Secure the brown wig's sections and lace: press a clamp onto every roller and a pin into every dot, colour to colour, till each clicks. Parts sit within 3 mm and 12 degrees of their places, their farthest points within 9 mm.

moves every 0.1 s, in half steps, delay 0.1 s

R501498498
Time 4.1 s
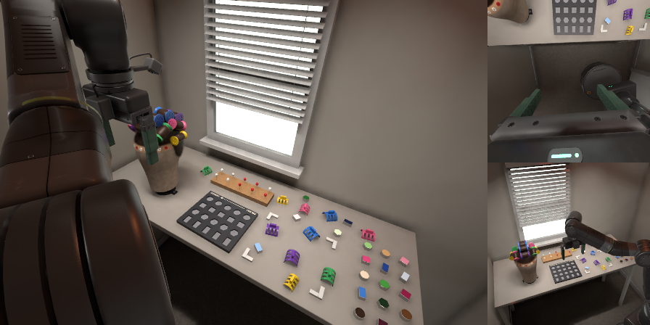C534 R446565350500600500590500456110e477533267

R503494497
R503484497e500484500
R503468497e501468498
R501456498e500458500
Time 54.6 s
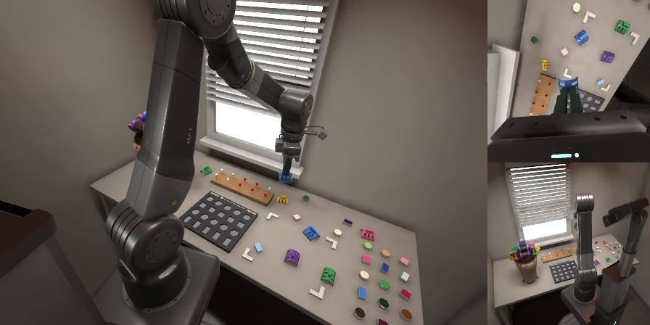C534 R539611405504600500493501400006e479499360

R404446506502508501500
R403448507502506501500
R404448509502506501500
R403450510503508500500
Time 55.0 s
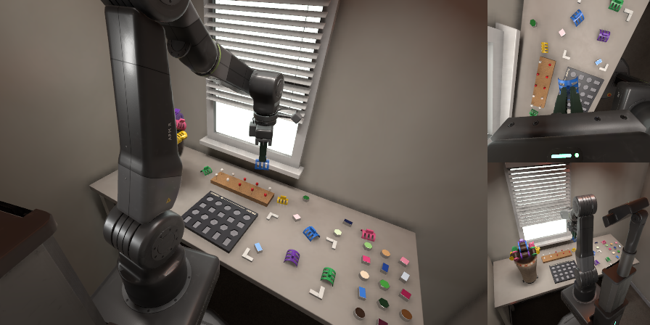C534 R518600406505600501488502401006e464493348

R404450512503508500500
R403452513500508500500
R403452516502508501500
R401454519502508501500
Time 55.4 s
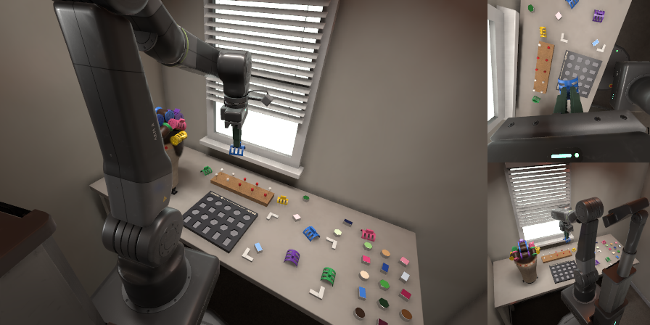C534 R497589409506600502481503402006e455491335

R401454519502508501500
R403456523502508501500
R401458525503508500500
R402458527504508501500
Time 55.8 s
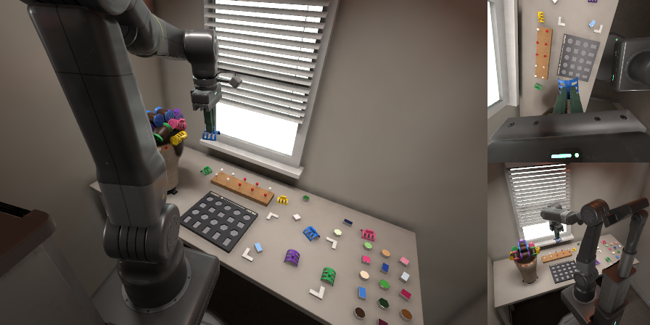C534 R476579413507600503475505403006e454491327

R400460529503508503500
R402462533503508503500
R402466536504510501500
R401470540504512501500
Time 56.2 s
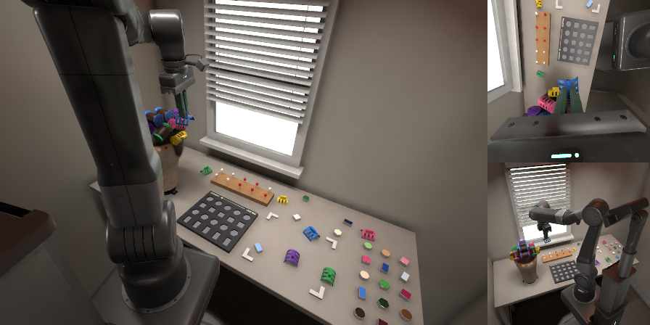C534 R455571419507600505469507405006e455491326

R402474543503512503500
R402482549503512503500
R406492554506514502500
R420508556506516502500
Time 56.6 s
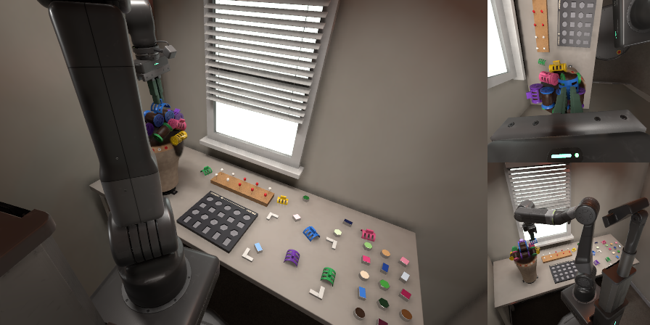C534 R434566429507599507460510409006e452491335

R444526552505514504500
R468534541505510504500
R488532524503506503500
R499520510
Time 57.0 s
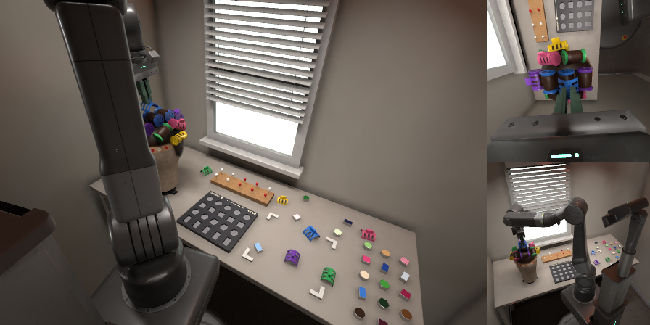C534 R423572439506599510452512413006e446493347

R503508503
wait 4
R503500497
R504500498
R504500498
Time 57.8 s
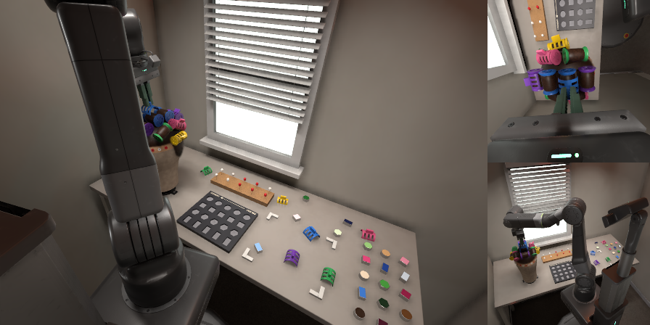C534 R423574440506599510451512413006e445493348

hold
hold
hold
R504512501502502501500
R505526504503502503500
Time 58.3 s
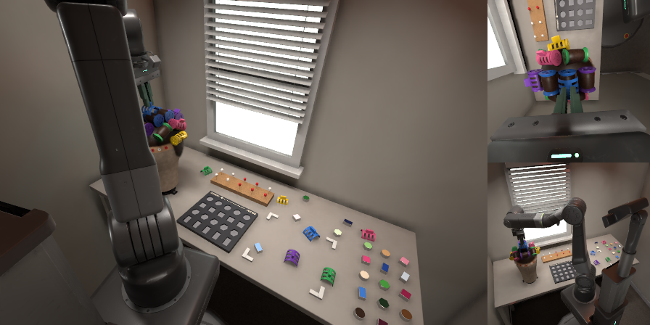C534 R424574440506599510451512413006e445493348

R505530504
R504526501
R503522500
R501522498
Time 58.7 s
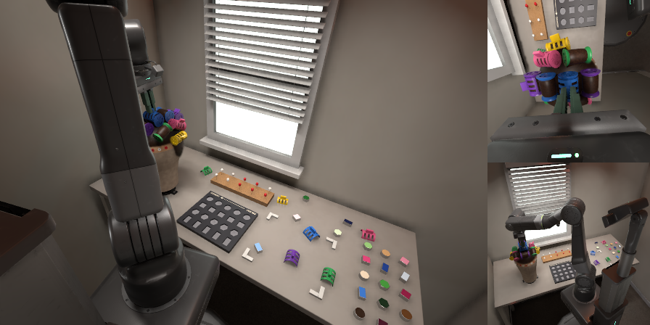C534 R424580441505599511451512414006e445493350

R503522500
R503528500
R504532501
R506532499
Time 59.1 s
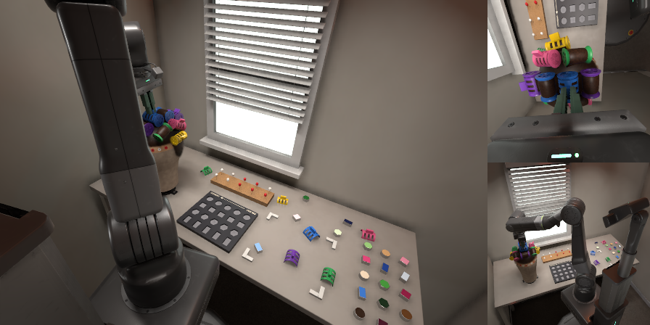C534 R424581441505599512451513414006e445493350

R506534499
R506532499
R504518498
R504506498
R503496497
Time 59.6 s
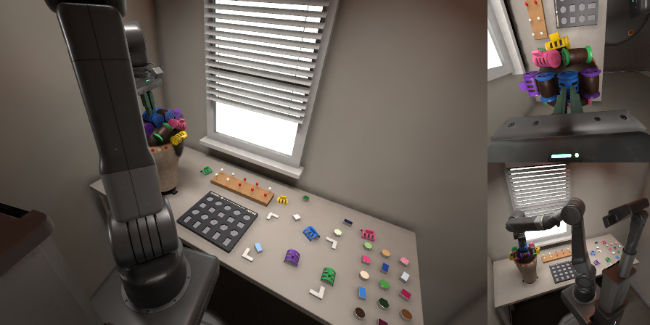C534 R424581441505599512451513414006e445493350

R503490497
hold
hold
R503490497500500500511
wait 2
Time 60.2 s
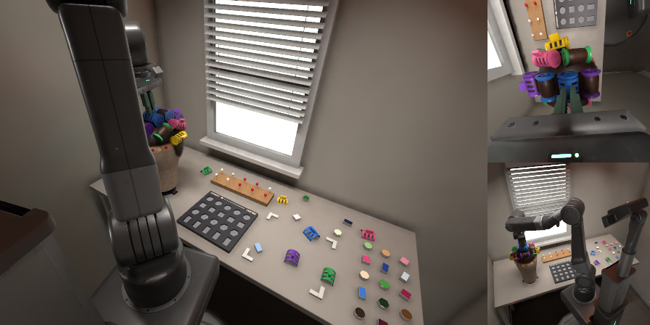C534 R424581441505599511451512414006e445493350

hold
R501494498500500500525
R500482497
R501466493502502501500
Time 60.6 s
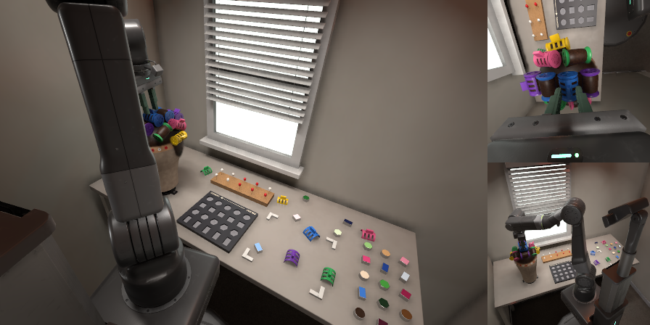C534 R424579441505599511451512414038e445493349

R509456476507508504500
R521456463514516509500
R540470455519524511500
R557492456521528512500
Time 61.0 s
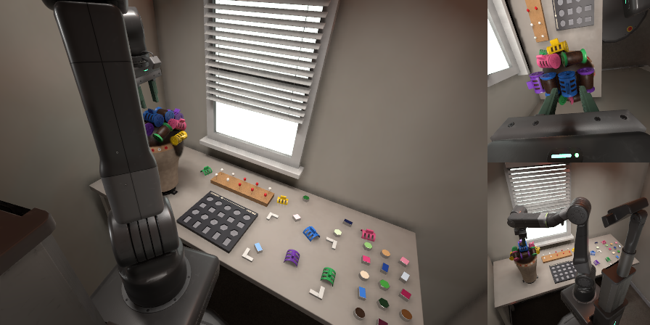C534 R426571437503599516445515418042e449492341

R571512458521526512500
R583524460519526511500
R589532465519526511500
R591538469518524510500
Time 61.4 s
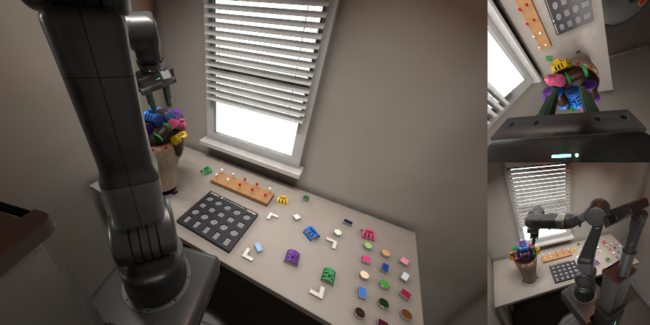C534 R440573427499595531428521434042e457492322

R593544473516522508500
R593546479516520508500
R592548483515518507500
R591550487515518507500
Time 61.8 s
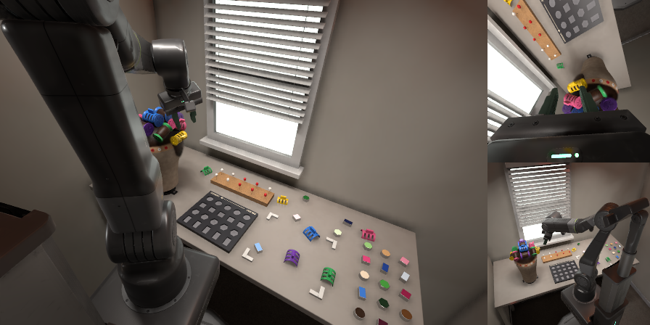C534 R460582421498590544417523450042e457493311

R593552492513518506500
R593554494513518506500
R592556496512518507500
R592558499512518507500
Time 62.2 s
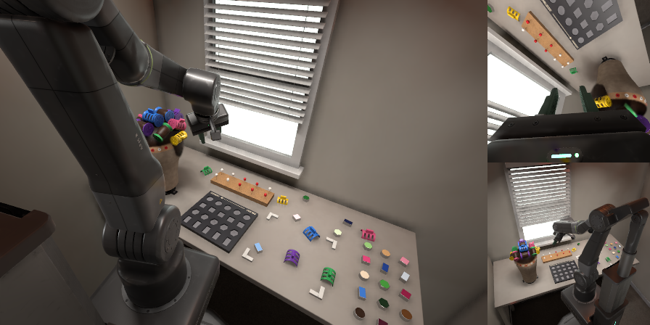C534 R480593419500585553410523464042e451492315

R592558502513518506500
R591558503513518506500
R590560505512516507500
R590560507513516506500
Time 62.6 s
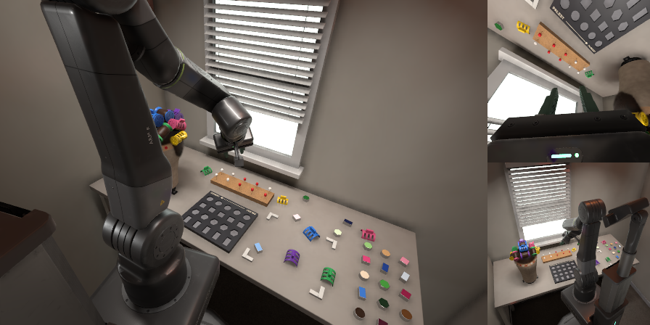C534 R500605418503579561404520478042e456491333

R589560509513518506500
R586560512515518507500
R584562515515518507500
R582564517515518507500
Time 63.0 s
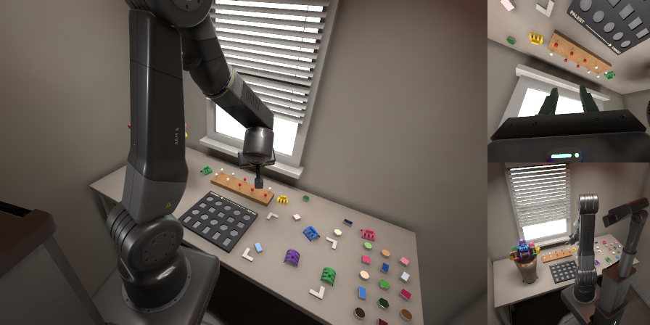C534 R519619420507573568402516493042e475495351

R580564520516518508500
R579566521516520508500
R575568526516522508500
R568568528518522510500
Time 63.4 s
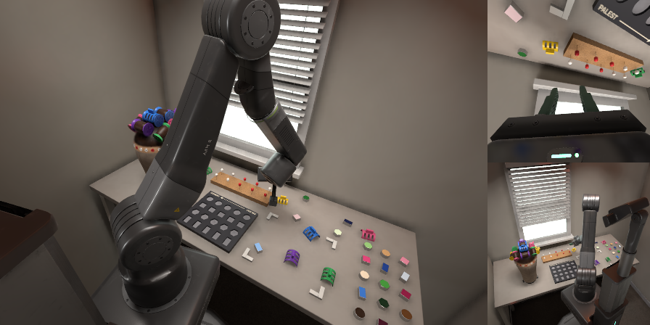C534 R537633424512565575401509508042e501507361

R554564526516520508500
R539556522513516506500
R520540517507510504500
R508526509504506501500
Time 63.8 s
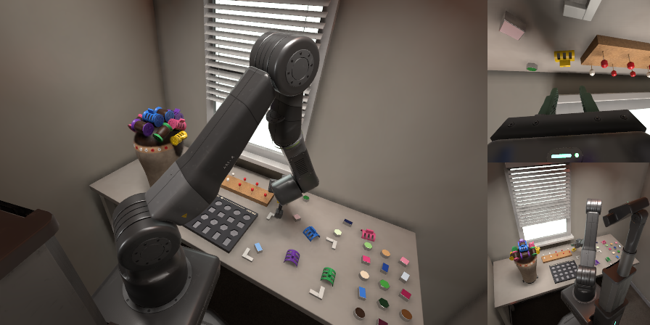C534 R550648430520557579403501523042e520522368

R500512503
hold
hold
hold
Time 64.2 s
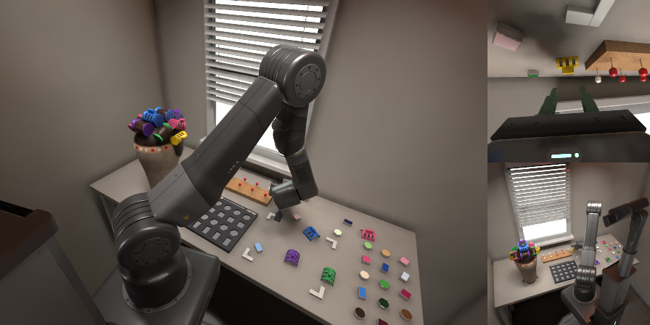C534 R551651431522556580403500526042e524526369

hold
R496498502
R494496501502500501500
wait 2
R497500500
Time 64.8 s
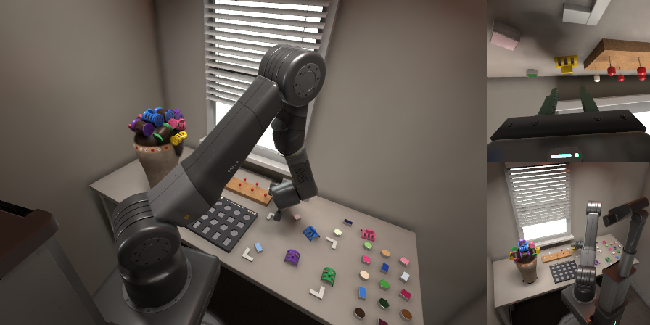C534 R551651431521556580403500526042e524526369

hold
R498504499
R498516499
R498528499498498499500
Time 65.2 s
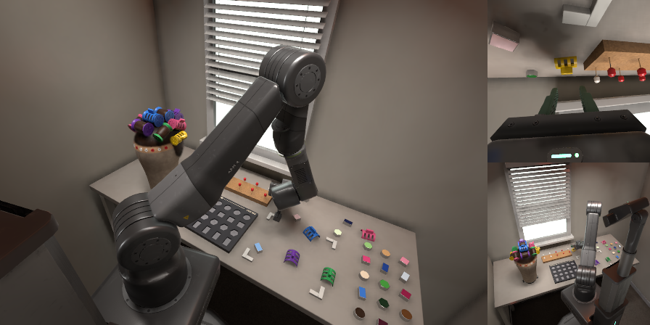C534 R551652431521556580403500526042e524527369

R498534499
R498532499
R496530499
R496520499
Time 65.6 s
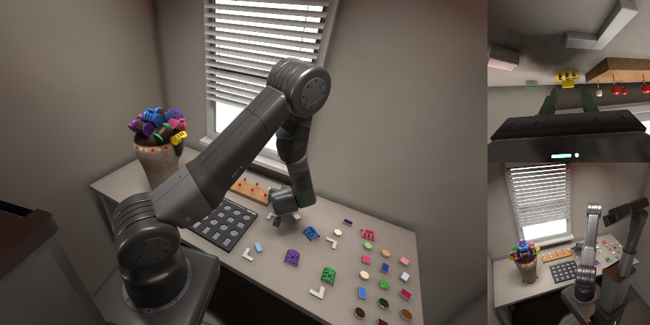C534 R551659431521556580403500525042e529532371

R498508499
hold
hold
R497498497500500500460
R497498497500500500460
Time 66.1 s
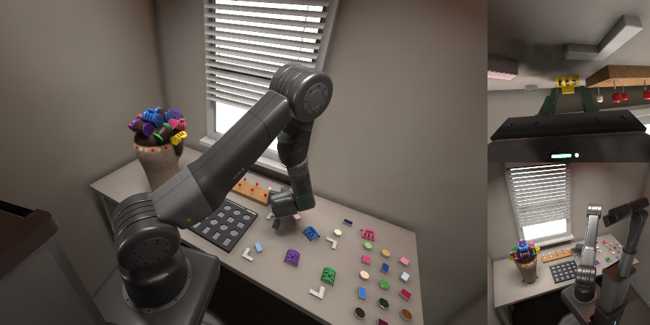C534 R550661431521556580403500525042e530535372

R498498499500500500460
hold
R497498500500500500473
hold
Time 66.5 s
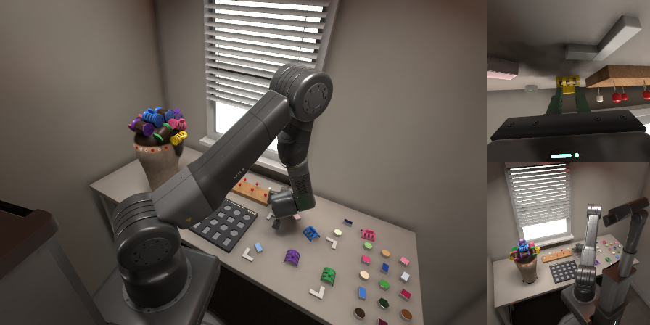C534 R550661431521556580403500525023e530535372

R496490499
R493474496498498499500
R478454495494494498500
R453438494490490497500
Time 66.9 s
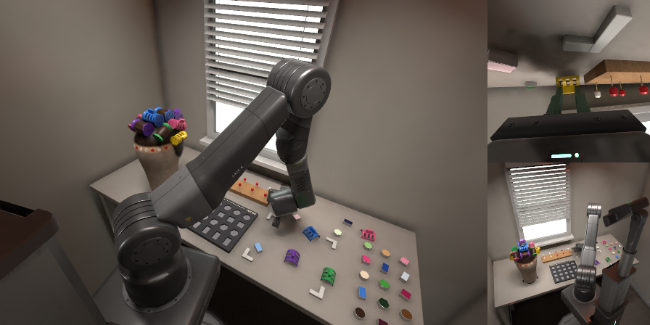C534 R549658431520557580403501524023e529533371

R433428496485488496500
R423426501482484493500
R421424507481482495500
R421424510481484495500
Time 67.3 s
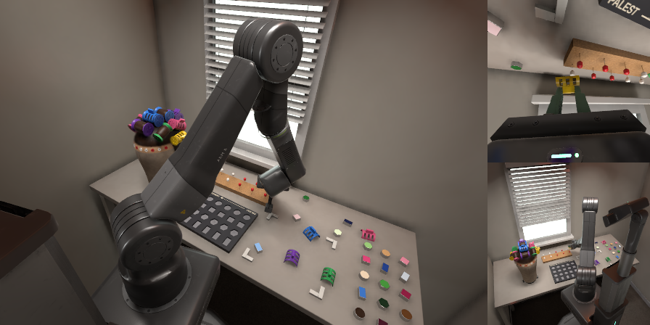C534 R535643431514565575401506514023e511516369

R422426513483484496500
R422426518483484496500
R425426521483486496500
R425426524484486494500
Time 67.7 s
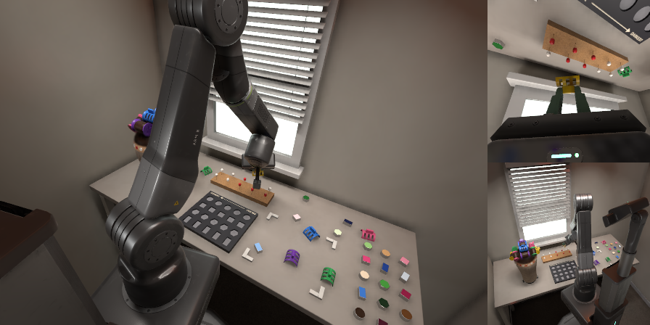C534 R519627434508574567401511500023e484501365

R426426527484486494500
R426428529485488496500
R428430534485488496500
R429432535485488496500
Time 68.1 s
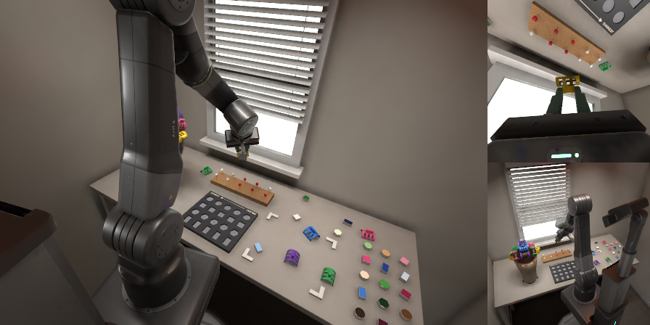C534 R503611441505581559402514489023e465495356

R428432536485488496500
R427432538485486496500
R427434538485486496500
R427438541485486496500
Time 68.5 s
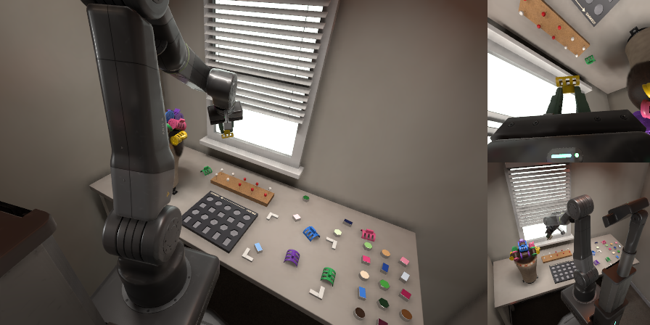C534 R487596449502587549404515477023e458493350

R426440542484486497500
R423442545484486497500
R423446545485486496500
R420448546485484496500
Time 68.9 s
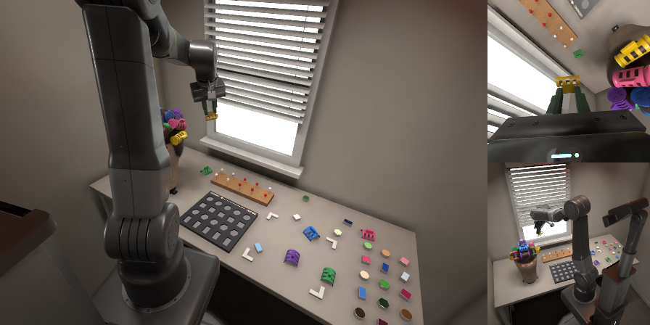C534 R471583459501592539407515466023e454493352

R419452544483484496500
R414456543483484496500
R412464544483482496500
R407470540481482495500
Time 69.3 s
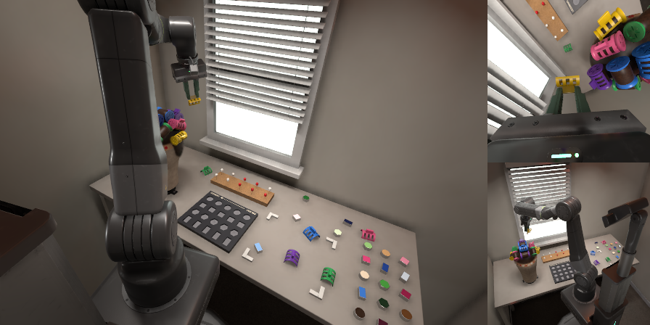C534 R453573469501596527413513453023e450496362

R405480536478482495500
R402492527478480495500
R401506519478480495500
R400520508478480495500
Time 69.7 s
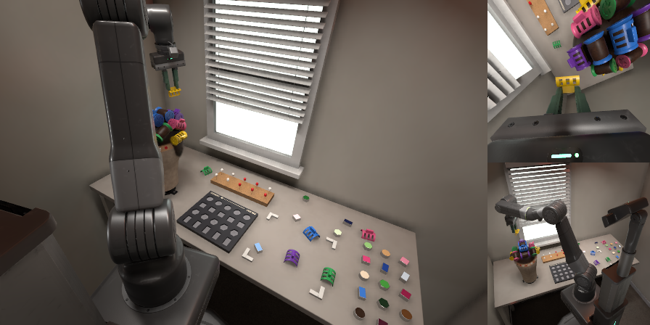C534 R432570477502599511421508439023e442502377

R403536495478480495500
R410548483480480493500
R421560470480480493500
R433568462481482495500
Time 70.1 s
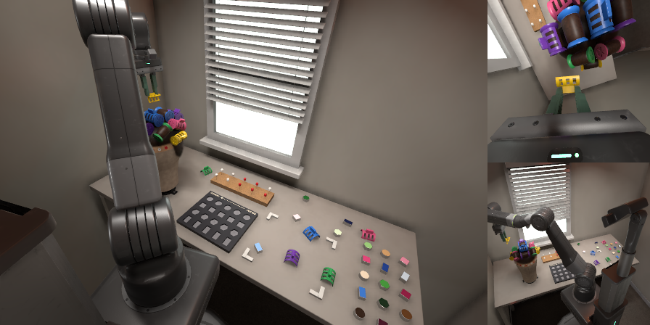C534 R411579476507600495431501427023e430511388

R448572459483486496500
R465566458488490498500
R480554465493494499500
R492536475496496499500
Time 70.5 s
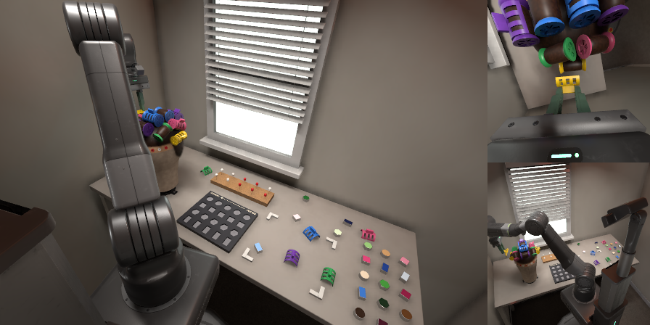C534 R401594467511598485439495421023e422515391

R499522486
R502508491
hold
hold
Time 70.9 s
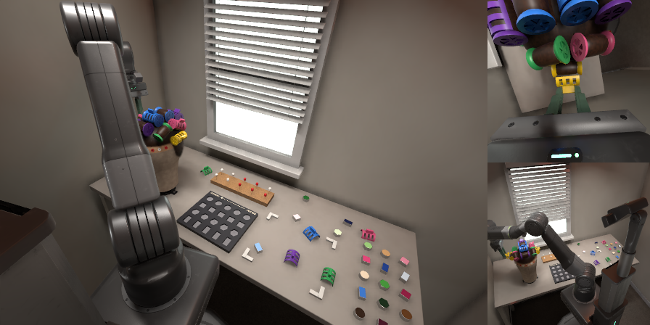C534 R400599465511598484439494421023e421515390

hold
hold
R501498498
R504498498
R505498497
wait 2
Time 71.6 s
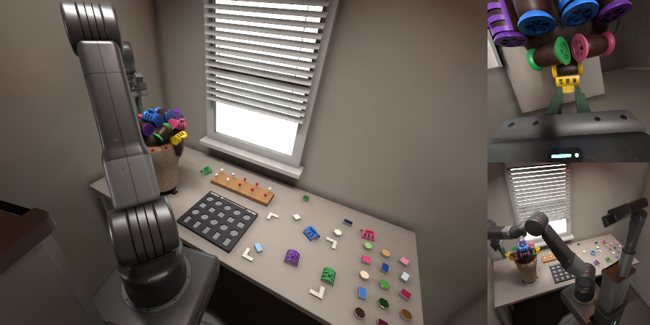C534 R400598465511598484439494421023e422515390

hold
R506500492500500503500
R514502486
R518504484
R517506486
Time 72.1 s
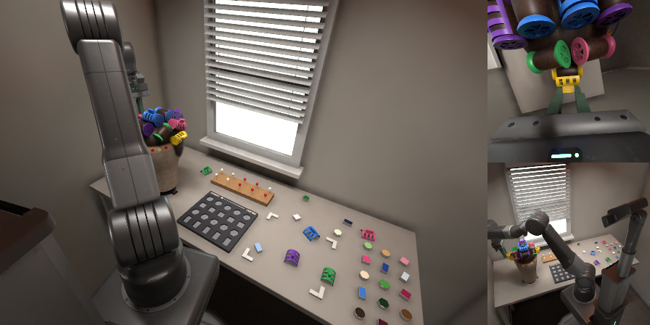C534 R402599464510598484439493421023e423514389

R516508487
R519508487
R521510484
R525512482498500499500
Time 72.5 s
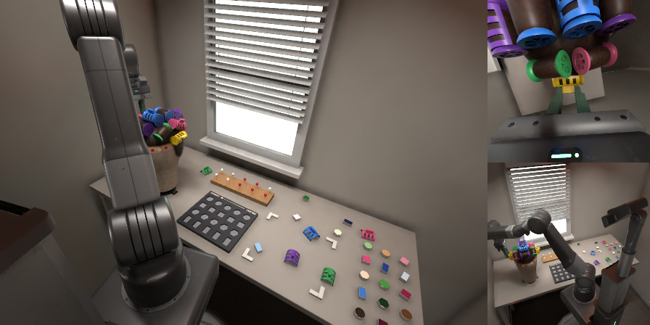C534 R404600462509598485440493421023e424512387

R525514482
R527514481
hold
R523512482
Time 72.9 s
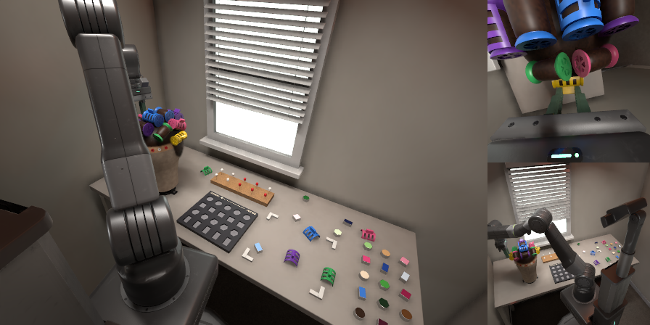C534 R404600462507599487440493420023e426510385

R515506489
R504500495
R498496499
R496494502
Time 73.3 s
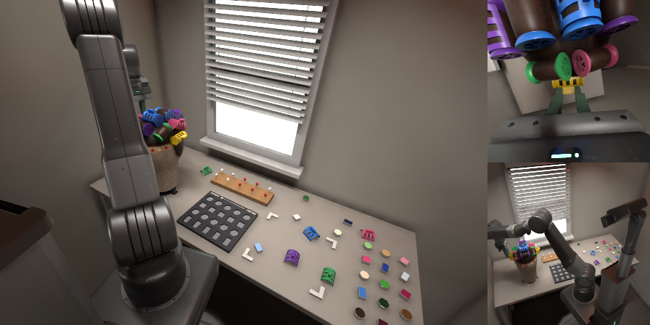C534 R404600462508599485440493421023e425511386

R497494503
hold
hold
R497492503500500500512
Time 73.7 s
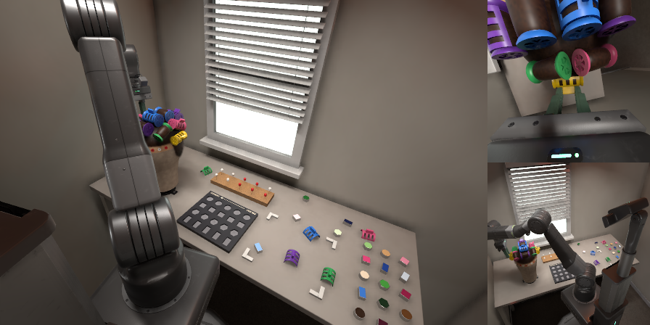C534 R404600462510598484439493421023e424513388

hold
hold
hold
R496492502500500500507
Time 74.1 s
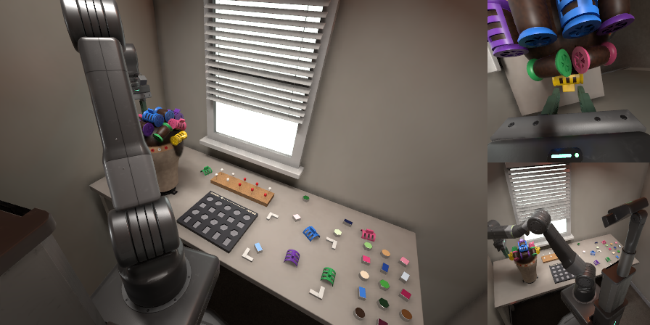C534 R403600462510598484439493421035e424513388

R490476509
R492458522505500504500
R508442538509502508500
R531430547514504514500
